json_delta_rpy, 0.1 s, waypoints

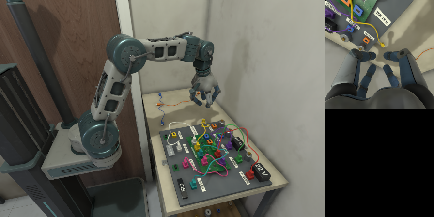R 613 30 138, 22 13 -97, 6 99 15, 36, tips 0 -27 158, 27 0 158, 0 28 158, -27 0 158. Base. Camera 295 -598 562, 14 82 -56, 98 -20 -5

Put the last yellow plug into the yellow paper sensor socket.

{"arm": {"position": {"x": 11.3, "y": 22.7, "z": -74.7}, "rotation": {"roll": 4.7, "pitch": -2.2, "yaw": 26.5}, "thumb": {"thumb_x": 0.0, "thumb_y": -0.1, "thumb_z": 0.0}, "index": {"index_x": 0.2, "index_y": 0.0, "index_z": 0.0}, "middle": {"middle_x": 0.0, "middle_y": 0.1, "middle_z": 0.0}, "ring": {"ring_x": -0.1, "ring_y": 0.0, "ring_z": 0.0}}}
